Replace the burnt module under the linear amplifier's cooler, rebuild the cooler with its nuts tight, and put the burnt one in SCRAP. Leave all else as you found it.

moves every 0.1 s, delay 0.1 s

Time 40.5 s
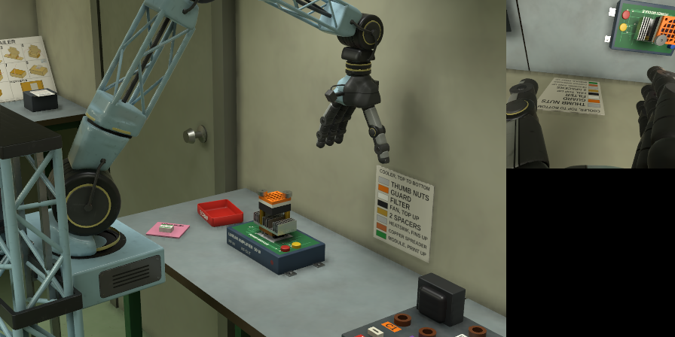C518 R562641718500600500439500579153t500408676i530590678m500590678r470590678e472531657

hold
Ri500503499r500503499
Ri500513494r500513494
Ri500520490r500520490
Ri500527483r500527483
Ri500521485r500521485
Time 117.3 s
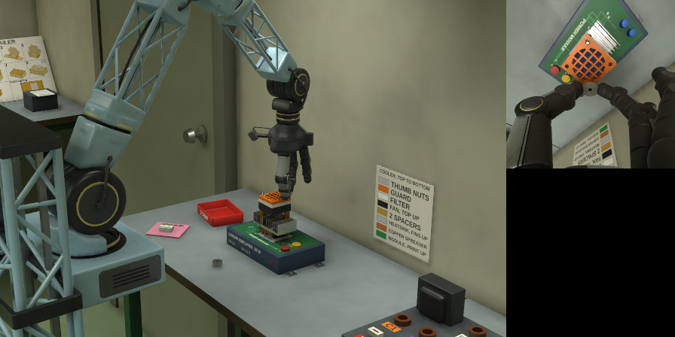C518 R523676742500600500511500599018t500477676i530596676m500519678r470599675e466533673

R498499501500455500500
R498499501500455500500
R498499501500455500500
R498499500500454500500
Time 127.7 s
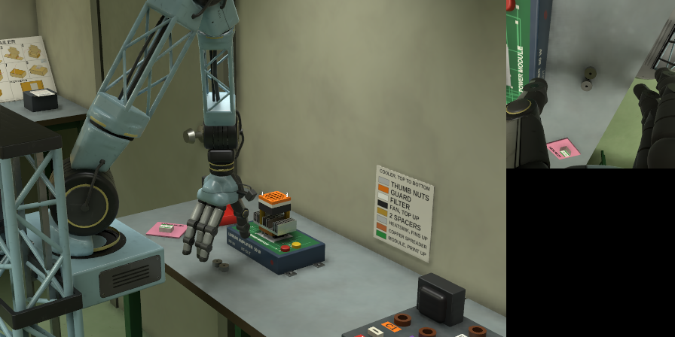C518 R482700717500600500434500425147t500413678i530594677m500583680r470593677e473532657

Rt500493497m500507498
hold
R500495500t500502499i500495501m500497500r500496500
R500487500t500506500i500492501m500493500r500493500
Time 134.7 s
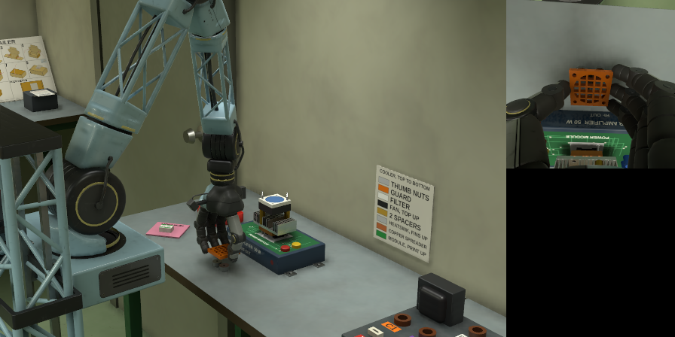C518 R481709721500600500443500583056t500459676i530538678m500538678r470538678e466534676

R496514498
R499512499
R500508500
R500504500
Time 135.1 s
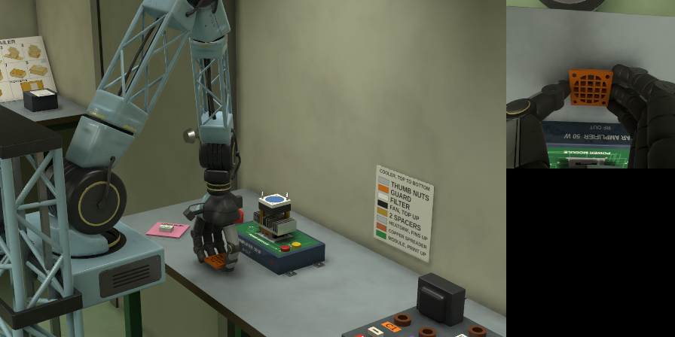C518 R480715720500600500443500582056t500459676i530538678m500538678r470538678e467537682

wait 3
Rt500506499i500497499m500497499r500497499
R500500500t500502500i500499500m500499500r500499500
Rt500499500i500501500m500501500r500501500
hold
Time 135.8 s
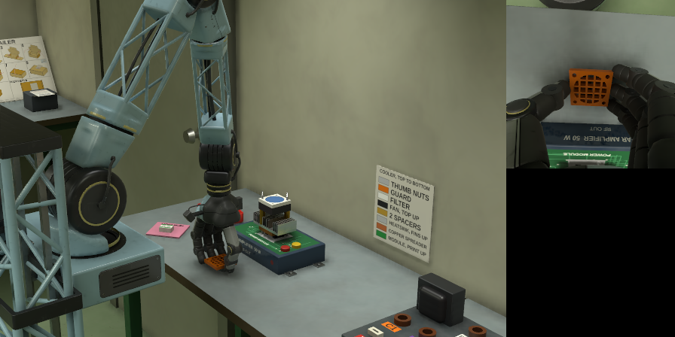C518 R480715720500600500443500582058t500458676i530539678m500539678r470539678e467537682

Rt500499500i500501500m500501500r500501500
Rt500499500i500501500m500501500r500501500
Rt500497500i500503500m500503500r500503500
Rt500493500i500507500m500507500r500507500
Rt500492500i500508500m500509500r500509500
Rt500494500
Rt500497500m500503500r500503500
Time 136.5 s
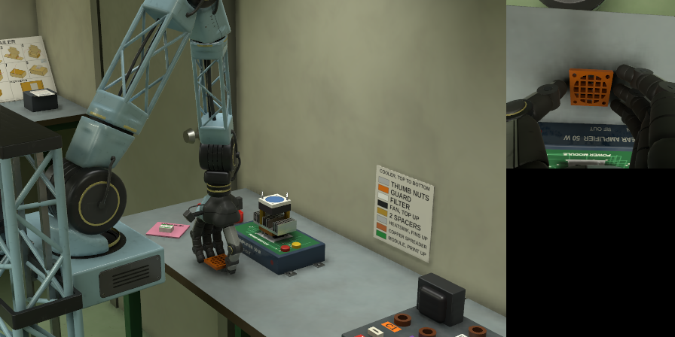C518 R480715720500600500443500582074t500450676i530547678m500548678r470548678e467537682

hold
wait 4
R500494500
R500487500
R500479499
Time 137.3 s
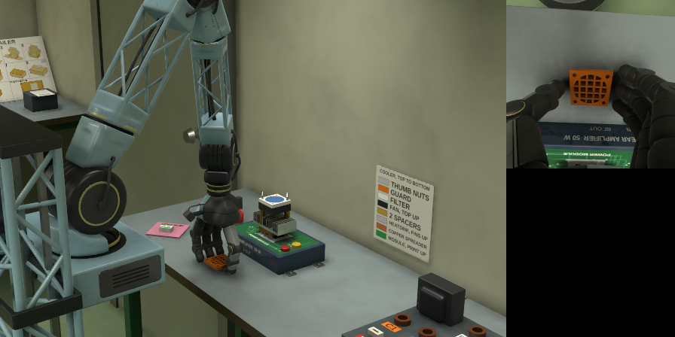C518 R480714720500600500443500582076t500450676i530548678m500548678r470548678e466535679

R501472499
R501462500
R503454501
R509453506
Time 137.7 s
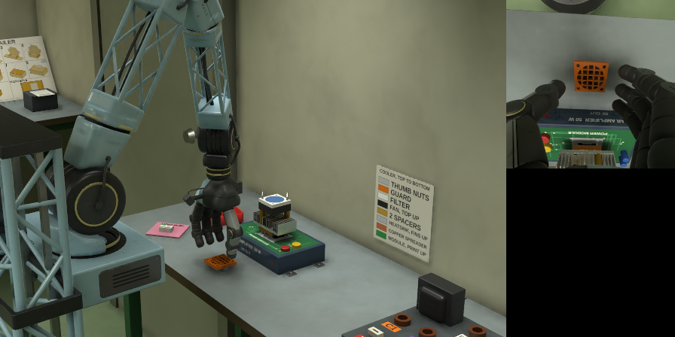C518 R480699720500600500443500582076t500450676i530548678m500548678r470548678e458527666

R518458513
R531468522
R541477528
R546482532
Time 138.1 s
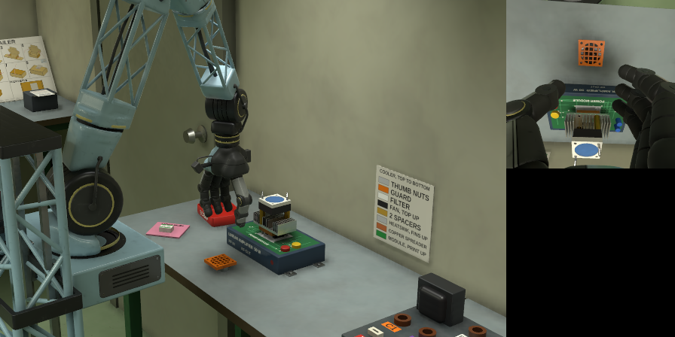C518 R487684725500600500443500582076t500450676i530548678m500548678r470548678e455524660

R546485533
R541487529
R534489524
R524492517
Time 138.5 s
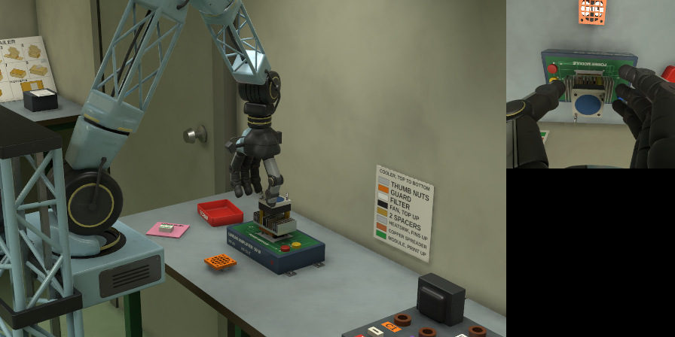C518 R509676740499600500443500582076t500450676i530548678m500548678r470548678e467531665

R516495511
R508497505
R502499502
hold
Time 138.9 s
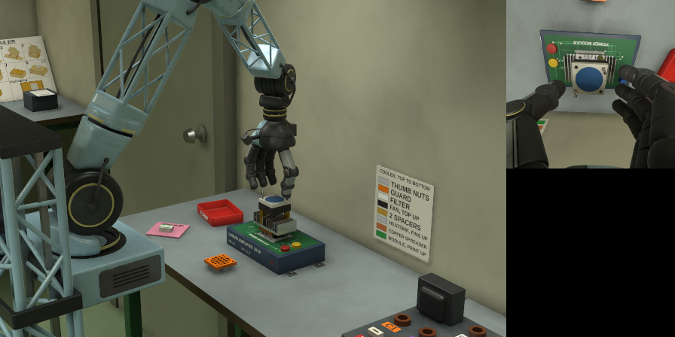C518 R515674744499600500443500582076t500450676i530548678m500548678r470548678e469532666

hold
R501506499
R501513498
R501517499
